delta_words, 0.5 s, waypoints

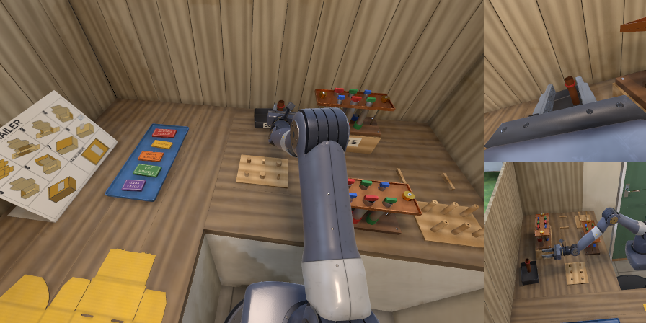R 173 527 790, 16 8 98, 99 0 -16, 44. Base. Camera 702, 0 75 67, 100 0 0

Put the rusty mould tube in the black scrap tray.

R left 1 up 4 near 7 tipaway 0 B500500500
